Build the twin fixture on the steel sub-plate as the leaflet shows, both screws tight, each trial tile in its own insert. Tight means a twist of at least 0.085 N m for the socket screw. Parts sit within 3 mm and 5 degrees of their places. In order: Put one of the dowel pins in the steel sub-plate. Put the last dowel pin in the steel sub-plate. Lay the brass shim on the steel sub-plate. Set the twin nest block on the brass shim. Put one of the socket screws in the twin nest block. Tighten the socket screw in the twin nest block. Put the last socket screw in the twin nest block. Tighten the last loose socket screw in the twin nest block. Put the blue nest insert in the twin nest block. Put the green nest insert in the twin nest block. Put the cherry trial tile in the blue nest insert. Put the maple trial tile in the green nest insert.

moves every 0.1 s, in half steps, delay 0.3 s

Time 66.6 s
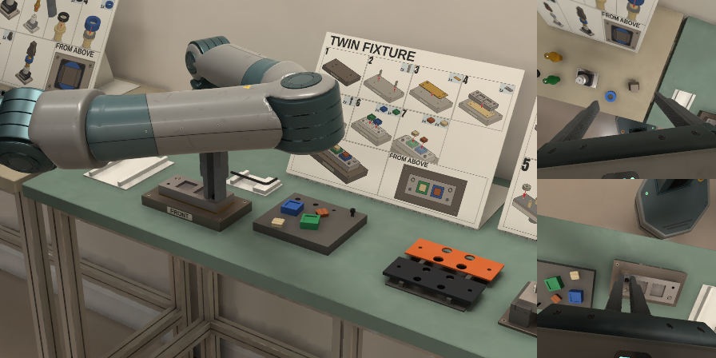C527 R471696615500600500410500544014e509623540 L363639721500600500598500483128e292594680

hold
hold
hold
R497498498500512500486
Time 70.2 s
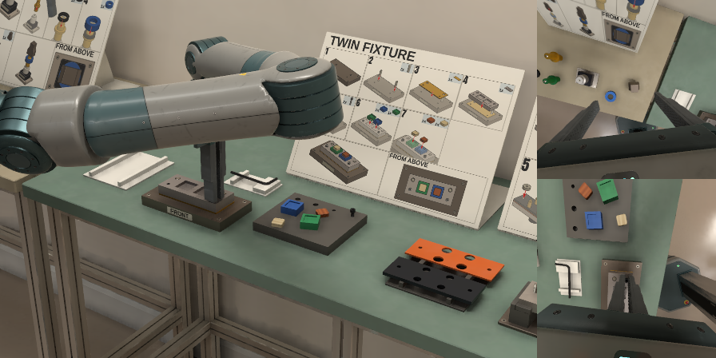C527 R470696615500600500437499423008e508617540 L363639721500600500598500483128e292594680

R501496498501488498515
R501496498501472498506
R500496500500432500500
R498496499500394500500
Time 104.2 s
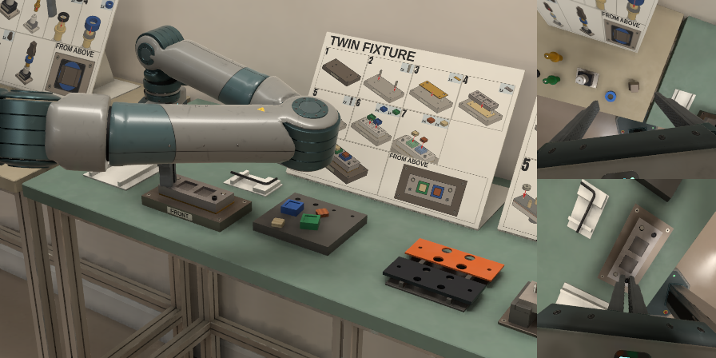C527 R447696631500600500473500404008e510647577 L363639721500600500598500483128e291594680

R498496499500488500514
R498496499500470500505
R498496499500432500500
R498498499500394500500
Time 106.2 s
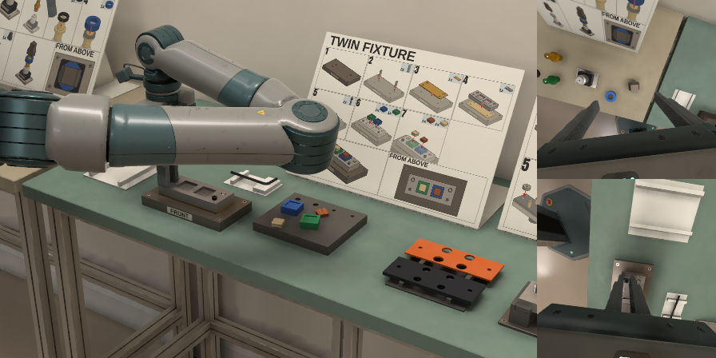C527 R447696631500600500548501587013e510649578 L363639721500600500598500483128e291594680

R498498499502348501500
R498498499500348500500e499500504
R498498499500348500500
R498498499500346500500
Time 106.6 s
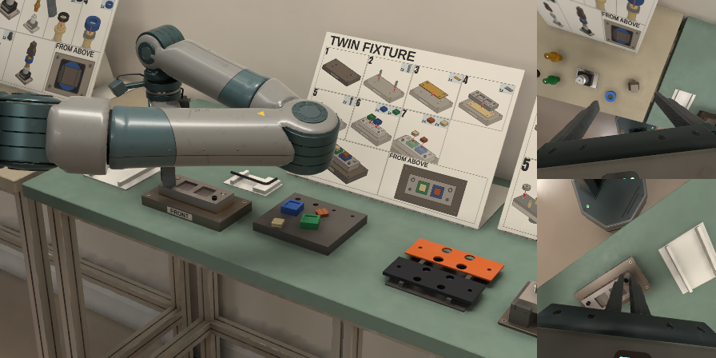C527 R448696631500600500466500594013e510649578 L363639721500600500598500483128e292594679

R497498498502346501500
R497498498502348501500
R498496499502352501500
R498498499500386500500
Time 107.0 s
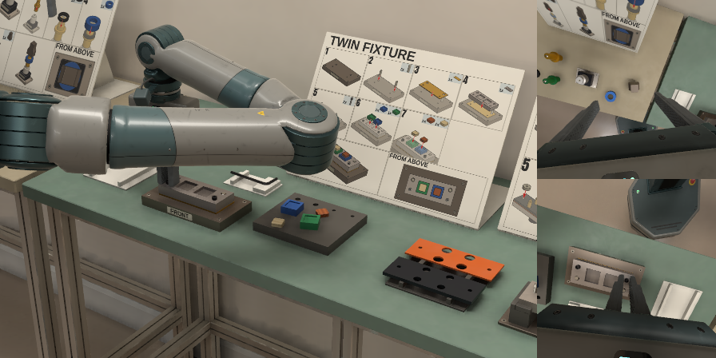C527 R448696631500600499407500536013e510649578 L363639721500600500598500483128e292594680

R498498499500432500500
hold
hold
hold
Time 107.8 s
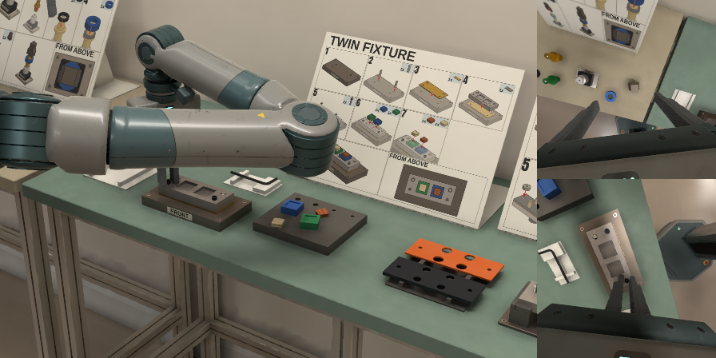C527 R448696631500600500410500456013e510650578 L363639721500600500598500483128e292594680

R498498499501606498500
R498498499501634498500
R498498499500646500500
R498498499498650499500e500492503
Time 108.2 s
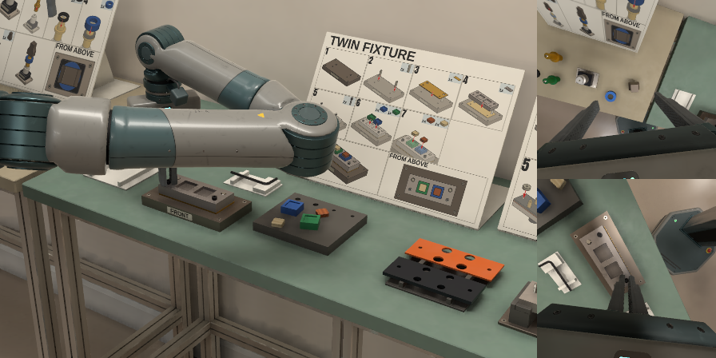C527 R448696631500600500403500476009e510650578 L363639721500600500598500483128e292594680

R498498499498652499500
R498498499498652499500
R498498499500652497500
R498498499500652497500
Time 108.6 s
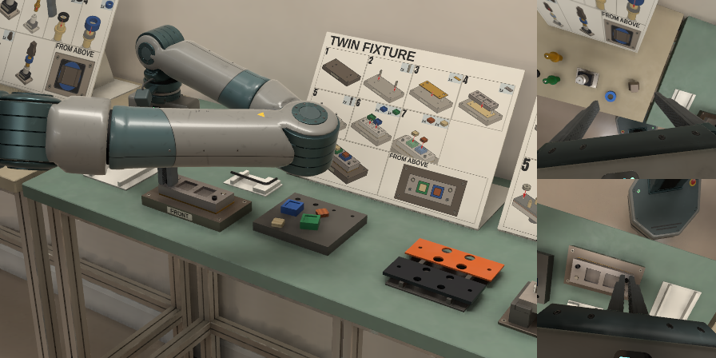C527 R448696631500600500416500554009e510649578 L363639721500600500598500483128e292594680

R498498499500652497500
R498498499501652498500
R498496499500652500500
R498496499500652500500
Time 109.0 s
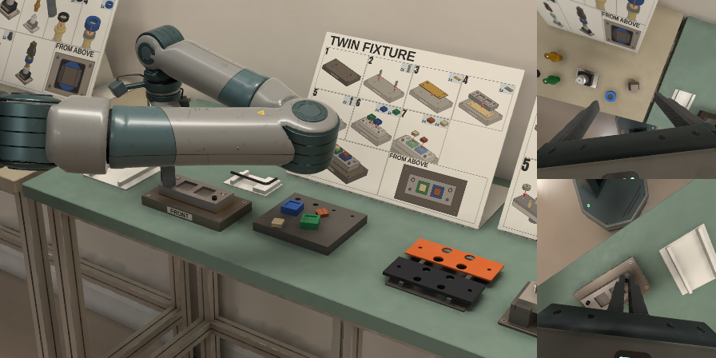C527 R448696631500600500485500599009e510648578 L363639721500600500598500483128e292594680

R498496499500652500500
R498496499500652500500
R498496499498652499500
R498496499498654499500
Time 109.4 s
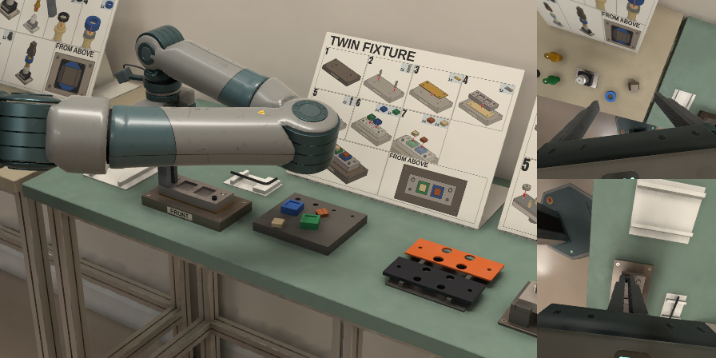C527 R448696631500600500564500576009e510648578 L363639721500600500598500483128e292594680

R498496499498654499500e500494503
R498496499501652498500
R498496499501652498500
R498496499501652498500
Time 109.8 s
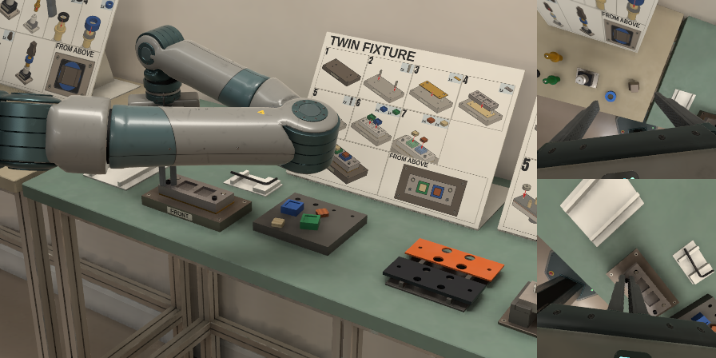C527 R448696631500600500600500501009e510648578 L363639721500600500598500483128e292594680

R498496499500652500500
R498496499500652500500
R498496499500652500500
R498496499498650499500
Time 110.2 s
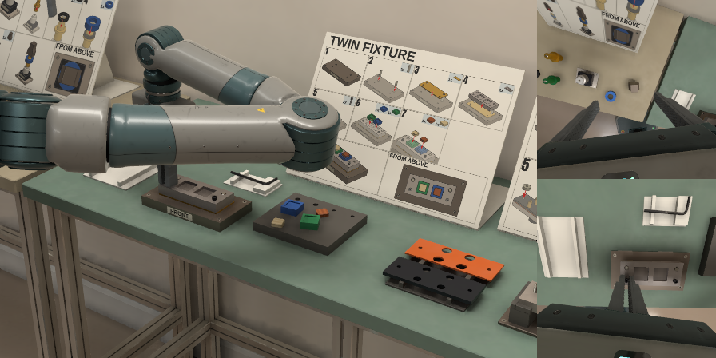C527 R447696631500600500567500426009e510647577 L363639721500600500598500483128e292594680

R498496499498614499500
R498496499498568499500
hold
hold
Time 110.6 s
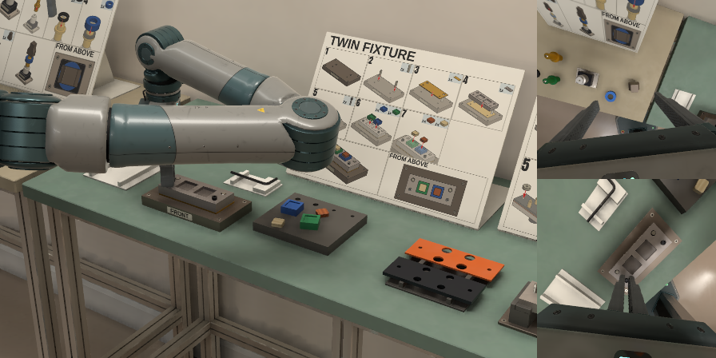C527 R447696631500600500489500401009e510647577 L363639721500600500598500483128e292594680

R498496499501502498500
hold
hold
R498496499500488500514
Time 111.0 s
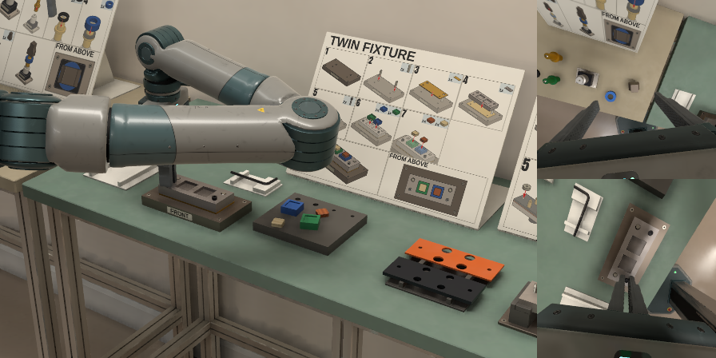C527 R447696631500600500470500405009e510647578 L363639721500600500598500483128e292594680

R498496499500470500505
R498496499500432500500
R498498499500394500500e500496503
R498498499500366500500
R498498499502354501500
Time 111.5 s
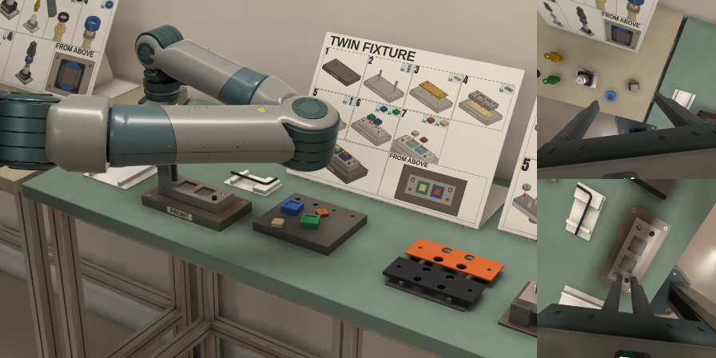C527 R448696631500600500475500403014e510647578 L363639721500600500598500483128e292594680

R498498499502350501500
R497498498500348500500
R497498498500348500500
R497498498500348500500
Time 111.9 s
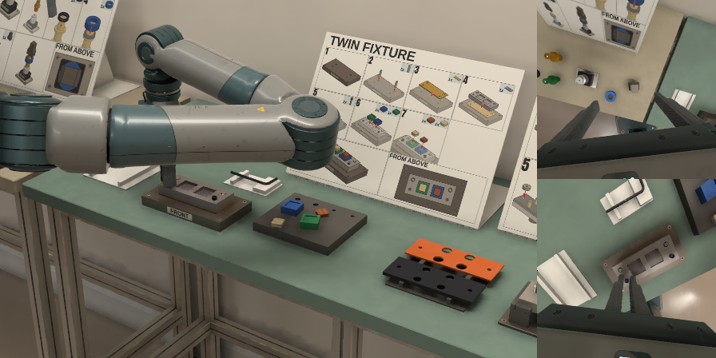C527 R448696632500600500539500408014e510647578 L363639721500600500598500483128e292595679

R498498499500348500500
R498498499500348500500
R498498499500348500500
R498498499500348500500e502502501
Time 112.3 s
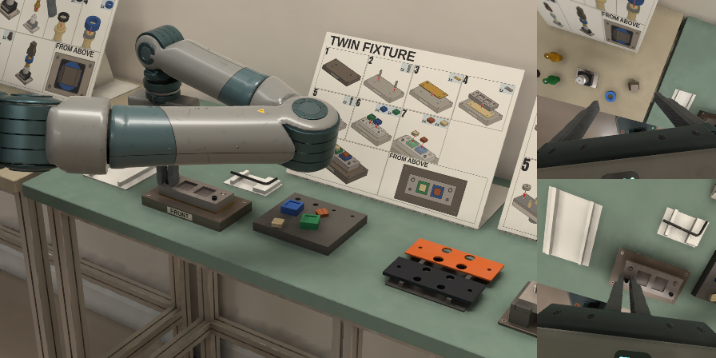C527 R447696631500600500595500468014e510647578 L363639721500600500598500483128e292595679

R498498499502348501500
R498496499502348501500
R497498498500348500500
R497498498500348500500
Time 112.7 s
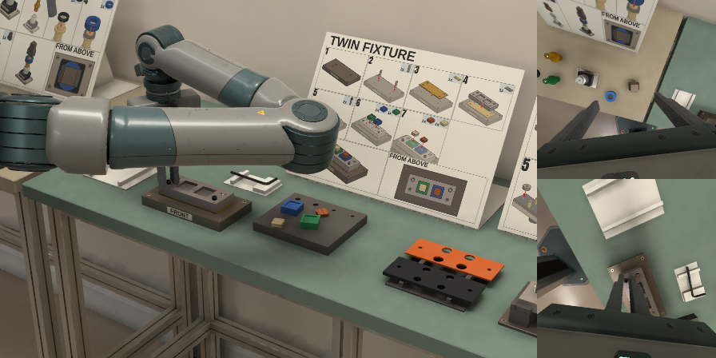C527 R448696631500600500586500551014e510648578 L363639721500600500598500483128e292595679

R497498498500348500500
R498498499502348501500e500500497
R500498497502348501500
R500498497502348501500
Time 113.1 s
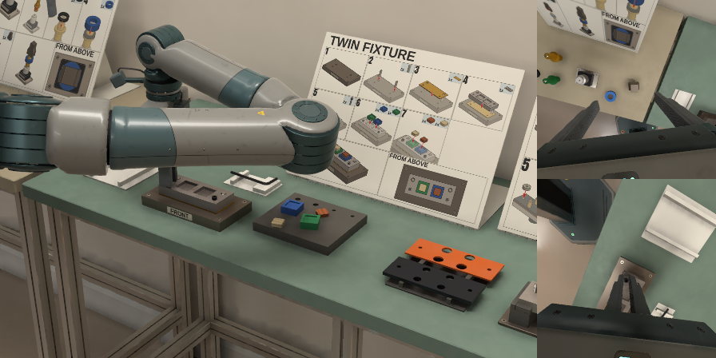C527 R448696631500600499519501598014e510649578 L363639721500600500598500483128e292595679

R498498499503346500500
R498498499501346498500
R498498499500348500500
R497498498500348500500
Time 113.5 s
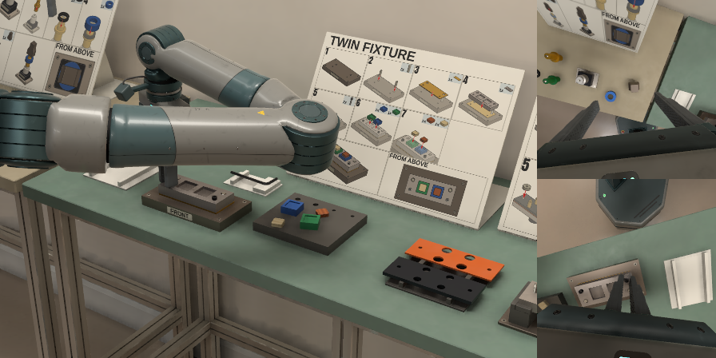C527 R448696631499600500438500579014e510649578 L363639721500600500598500483128e291594680

R498496499500352500500
R498496499500386500500
R498498499500432500500
hold
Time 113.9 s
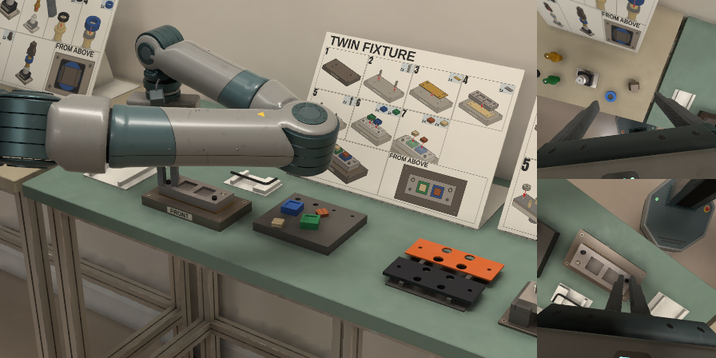C527 R448696631500600500400500505014e510650578 L363639721500600500598500483128e291594680

hold
hold
hold
R497498498500512500486
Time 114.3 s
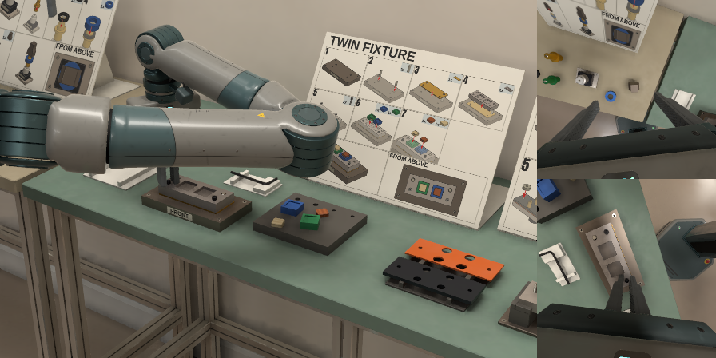C527 R448696631500600500410500456014e510650578 L363639721500600500598500483128e291594680

R497498498500530500500
R498498499500568500500
R498498499500606500500e500492500
R498498499501634498500
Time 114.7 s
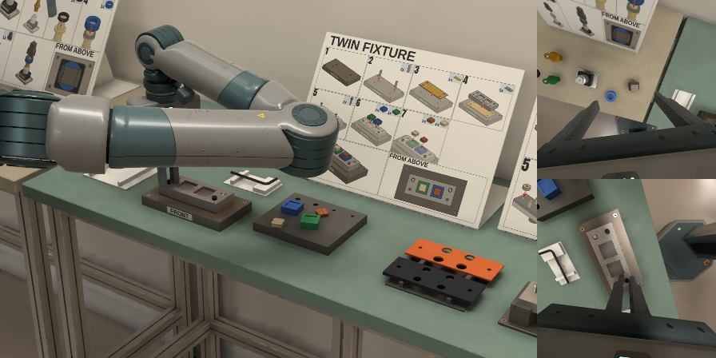C527 R448696631500600500410500456009e510650578 L363639721500600500598500483128e291594680

R498498499501646498500
R498498499500650497500
R498496499498652499500
R498496499498652499500
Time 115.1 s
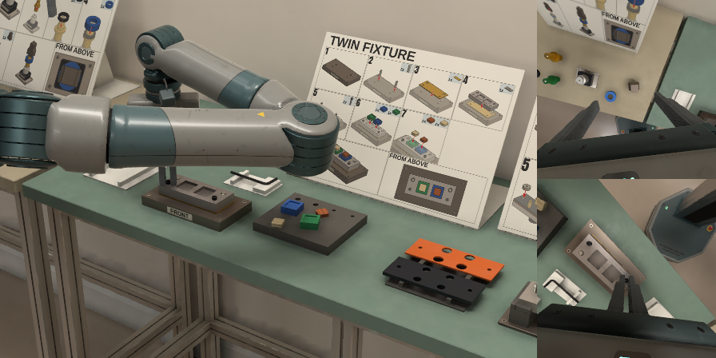C527 R448696631500600500400500504009e510649578 L363639721500600500598500483128e292594680

R498496499500652500500
R498496499501652498500
R498496499500652497500
R498496499500652497500
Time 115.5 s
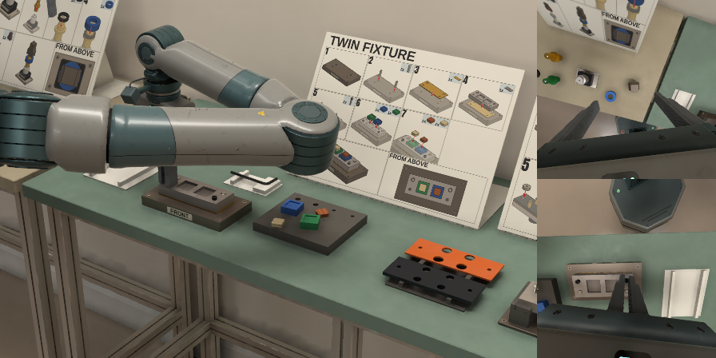C527 R447696631499600500437500577009e510649578 L363639721500600500598500483128e292594680

R498496499498652499500
R498496499500652500500e500494500
R498496499500652500500
R498496499500652500500
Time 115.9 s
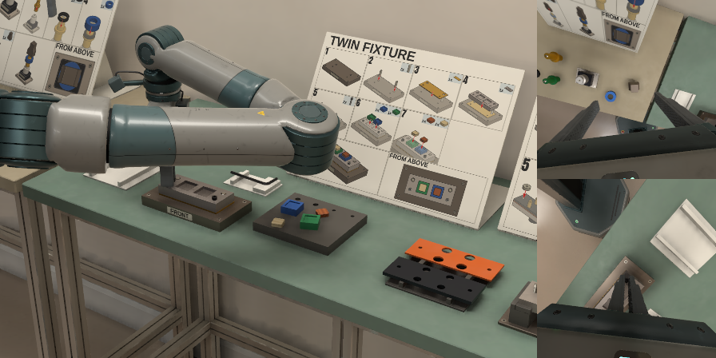C527 R447696631500600500517500599009e510649578 L363639721500600500598500483128e292594680

R498496499500654500500
R498496499498654499500
R498496499498652499500
R498496499498652499500
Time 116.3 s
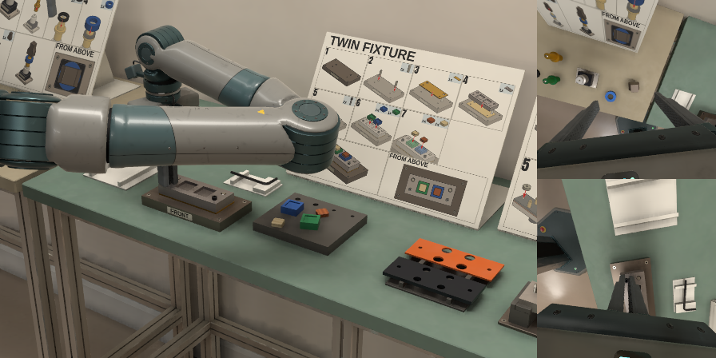C527 R447696631500600500585500552009e510648577 L363639721500600500598500483128e292594680

R498496499501652498500
R498496499501652498500e500492500
R498496499501652498500
R498496499500652500500
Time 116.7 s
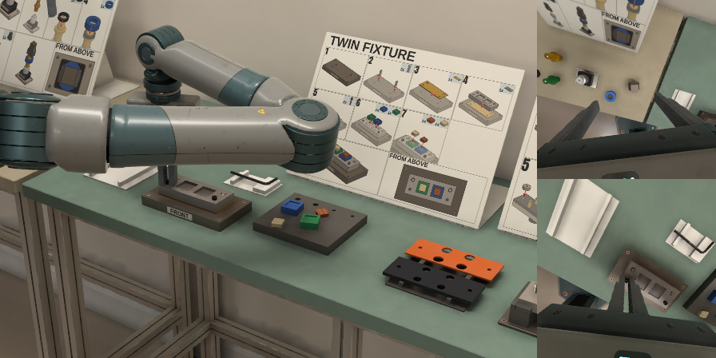C527 R448696631500600500595500470009e510648578 L363639721500600500598500483128e292594680

R498496499500652500500
R498496499500650500500
R498496499500614500500
R498496499500568500500
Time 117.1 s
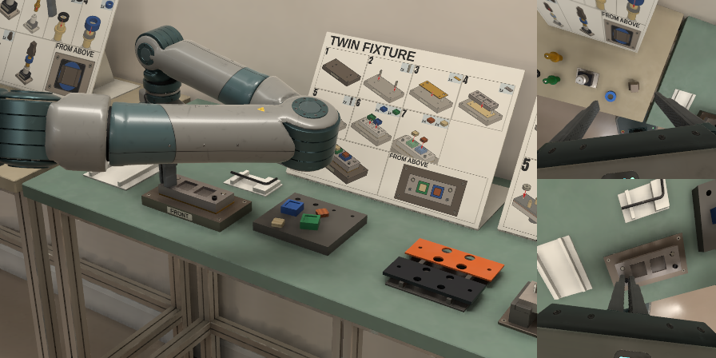C527 R448696631500600500540500408009e510647577 L363639721500600500598500483128e291594680

hold
hold
hold
hold
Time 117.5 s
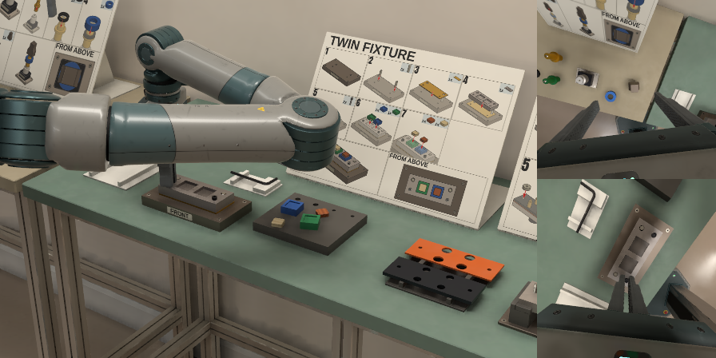C527 R448696631500600500473500404009e510647577 L363639721500600500598500483128e291594680

R498496499500488500514
R498496499500472500505
R498496499500432500500
R498498499500394500500
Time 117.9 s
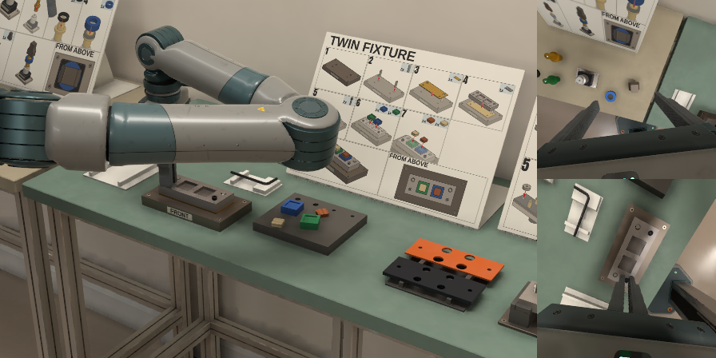C527 R448696631500600500470500405009e510647577 L363639721500600500598500483128e291594680

R498498499500364500500
R497498498500352500500
R497498498500348500500e499500504
R497498498500348500500
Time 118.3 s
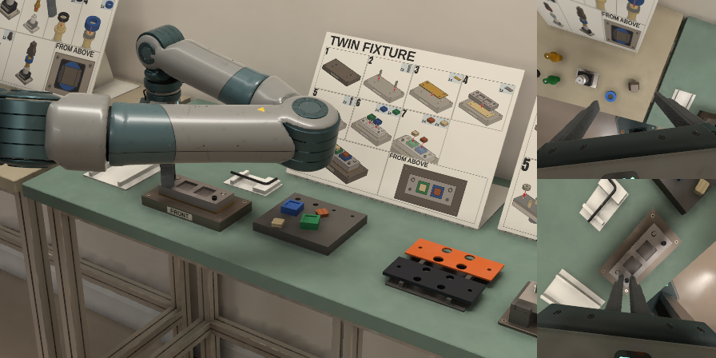C527 R448696631499600500509500400014e510647577 L363639721500600500598500483128e291594680

R498498499500346500500
R498498499500346500500
R498498499502346501500
R498498499502346501500
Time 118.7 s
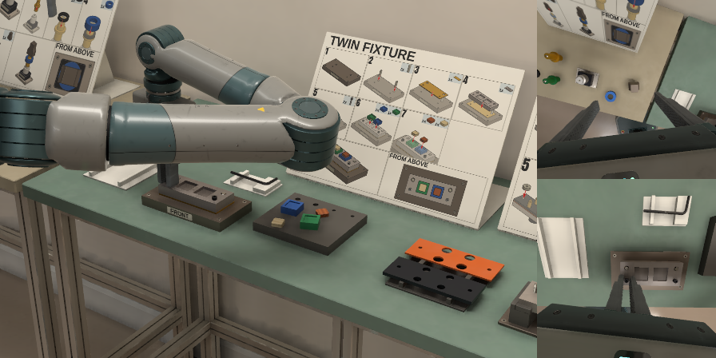C527 R448696631500600500581500441014e510647577 L363639721500600500598500483128e291594680

R497498498502348501500
R497498498501348498500
R497498498501348498500
R498498499500346500500
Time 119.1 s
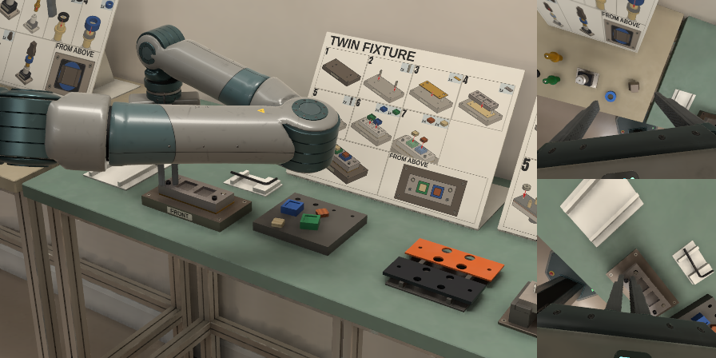C527 R448696631499600500597501523014e510648577 L363639721500600500598500483128e291594680

R498498499500346500500
R498498499500346500500e500498503
R498496499500346500500
R498496499500346500500
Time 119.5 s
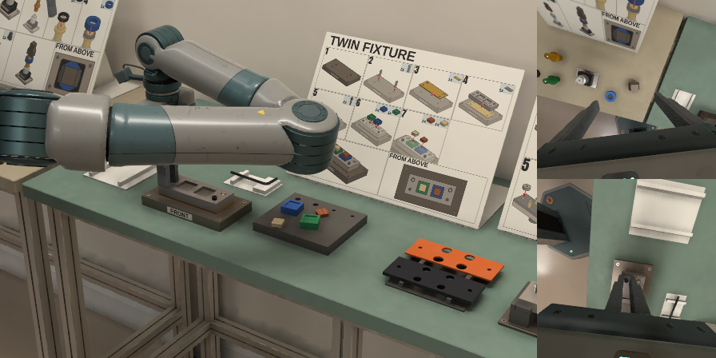C527 R448696631500600500547500588014e510649578 L363639721500600500598500483128e291594680

R498496499502348501500
R498498499502348501500
R498498499502348501500
R497498498500346500500
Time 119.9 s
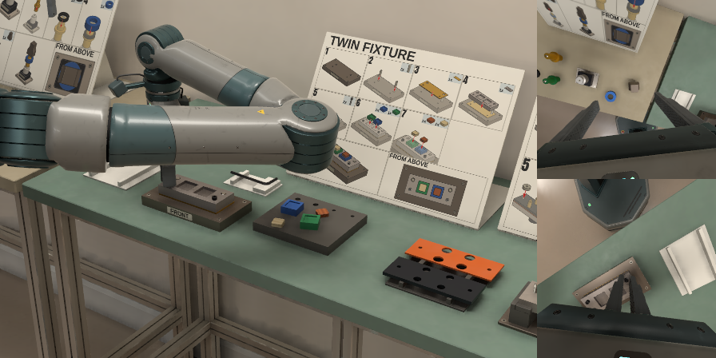C527 R448696631500600499463501593014e510648578 L363639721500600500598500483128e291594680

R497498498500346500500
R498498499500346500500
R498498499500346500500
R498498499500354500500
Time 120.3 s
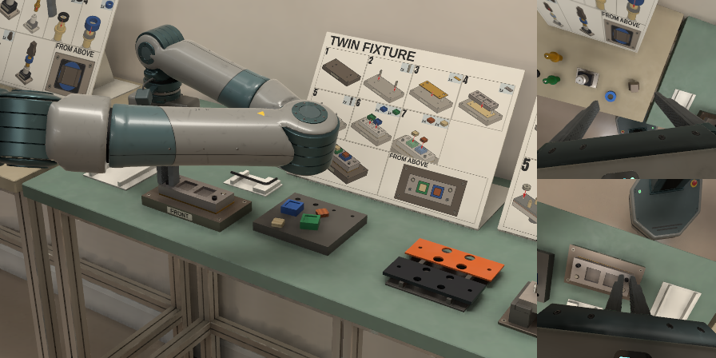C527 R448696631500600500406500533014e510649578 L363639721500600500598500483128e291594680

R497498498500394500500
hold
hold
hold
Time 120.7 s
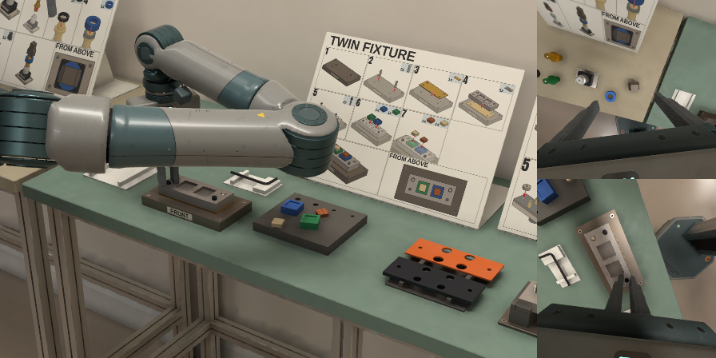C527 R448696631500600500412500452014e510650579 L363639721500600500598500483128e291594680

hold
hold
R498498499500512500486
R498498499500528500500
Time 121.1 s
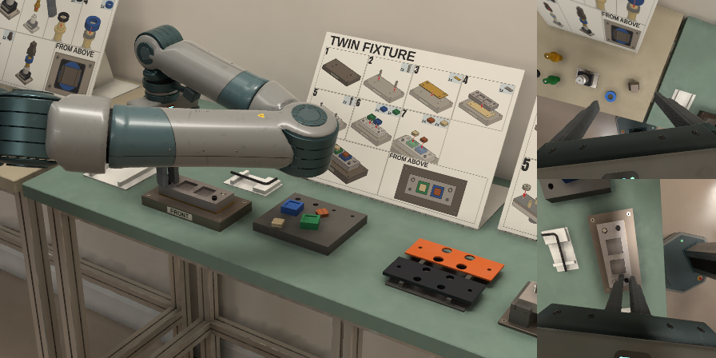C527 R448696631500600500422500438014e510650579 L363639721500600500598500483128e291594680

R498498499500568500500
R498498499500606500500e500492500
R498498499500634500500
R498498499500646500500
R498498499501650498500
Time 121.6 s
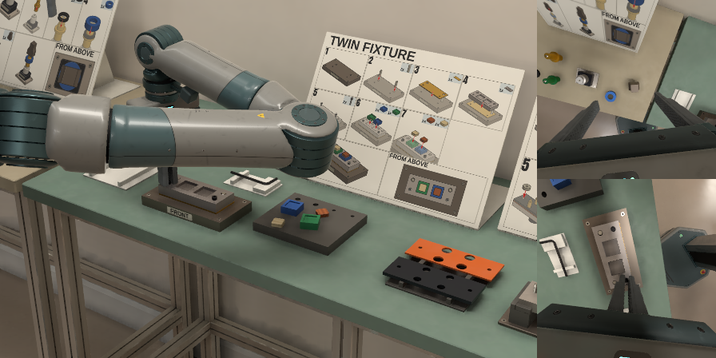C527 R447696631500600500413500450008e510650579 L363639721500600500598500483128e291594680

R498498499501650498500
R498498499501650498500
R498498499498650499500
R498498499498652499500
